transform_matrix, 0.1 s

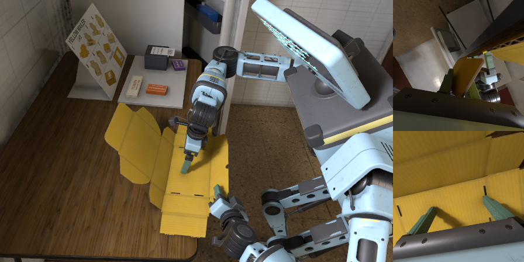R 530 -23 768, 22 -1 -98, -5 -100 0, 110. L 411 128 784, 17 -95 -25, 79 -2 62, 25. Base. Camera 533 767 1577, -3 -76 -65, -100 -3 8
right matrix: 0.975 -0.045 0.216 0.530 -0.044 -0.999 -0.010 -0.023 0.216 0.000 -0.976 0.768; gripper: 0.110
left matrix: 0.595 0.786 0.167 0.411 0.300 -0.025 -0.954 0.128 -0.746 0.617 -0.251 0.784; gripper: 0.025
base: 0.000 0.000 0.000

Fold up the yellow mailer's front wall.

right matrix: 0.977 -0.035 0.212 0.529 -0.034 -0.999 -0.007 -0.024 0.212 0.000 -0.977 0.760
left matrix: 0.348 0.930 0.115 0.427 0.380 -0.029 -0.924 0.123 -0.857 0.366 -0.364 0.793; gripper: 0.024
